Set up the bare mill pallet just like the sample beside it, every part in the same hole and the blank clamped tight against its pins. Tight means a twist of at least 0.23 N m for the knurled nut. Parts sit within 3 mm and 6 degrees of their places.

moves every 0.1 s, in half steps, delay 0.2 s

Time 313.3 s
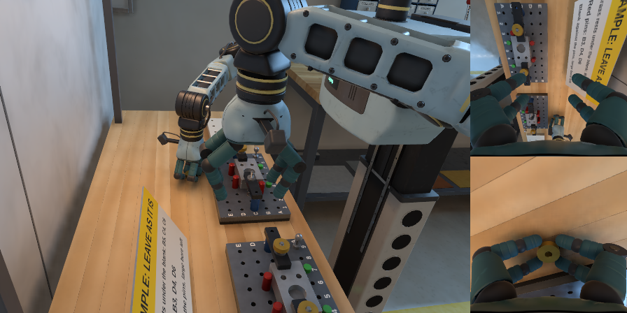C530 R482633441500600500518500598013t519485609i519515609m481515609r481485609e509564512 L513569346500600500402500482064t519540624i519461624m481460624r481540624e580525311

Rt500505500i500495500m500495500r500505500
Rt500500499i500495500m500499500r500505500
Rt500499500i500497500m500501500r500503500
Rt500502498i500498498m500497498r500502498
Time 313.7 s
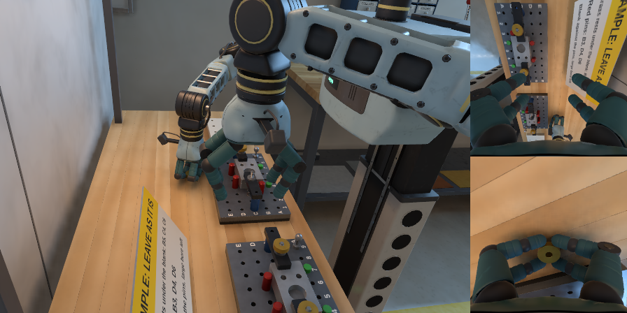C530 R482633442500600500518500598005t519490609i519511610m481511610r481490610e509564512 L513568346500600500402500482064t519540624i519461624m481460624r481540624e580525311

Rt500505497i500497496m500494496r500504496
Rt500506497i500495495m500492495r500505495
R501496502t500504498
R501490502i500494496r500505496
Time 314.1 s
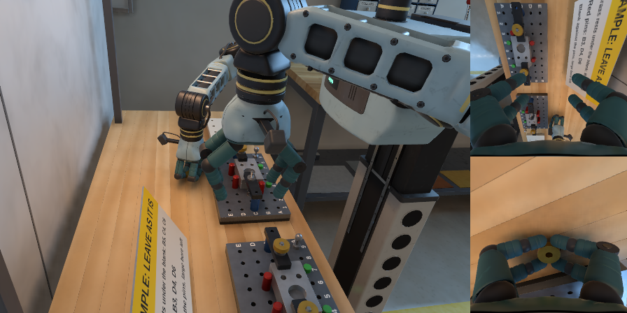C530 R482633442500600500518500598002t519491608i519510608m481510608r481491608e509564512 L513569346500600500402500482064t519540624i519461624m481460624r481540624e580525311

R501478502i500495497r500505497
R501466502t500503498
R501460502
R501460502
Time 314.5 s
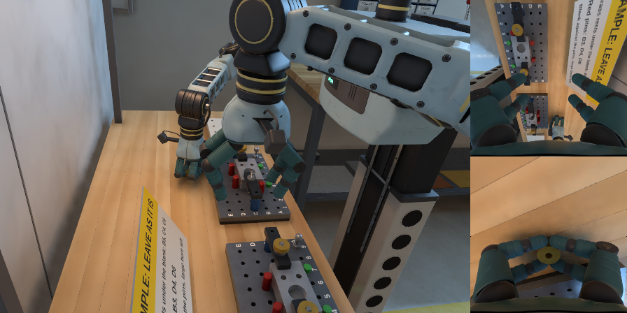C530 R482632442500600500518500598001t519492608i519509608m481509608r481491608e509564512 L513568346500600500402500482064t519540624i519461624m481460624r481540624e580525311

R501472502
hold
hold
R501496502
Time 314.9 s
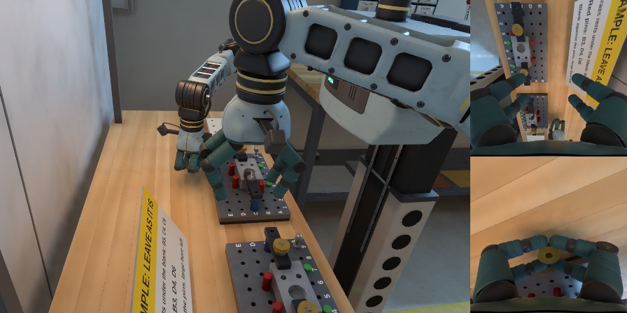C530 R482626442500600500518500598001t519492608i519509608m481509608r481491608e508562513 L513569346500600500402500482064t519540624i519461624m481460624r481540624e580525311

hold
hold
R507488499500488500500
R515474495500474500500
R526448488500444500500
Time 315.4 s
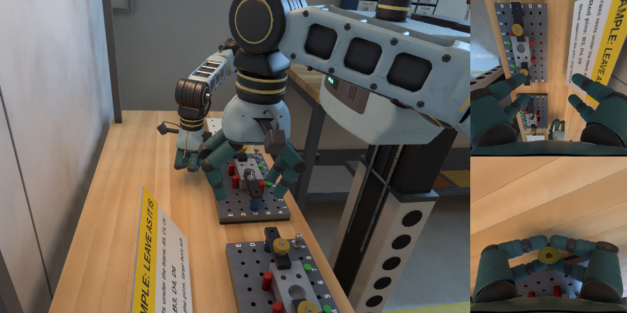C530 R482626441500600500518500598001t519492608i519509608m481509608r481491608e508562513 L513569346500600500402500482064t519540624i519461624m481460624r481540624e580525311

R537426482500418500500
R550412475500390500500
R557410472500372500500
R561426469502362499500
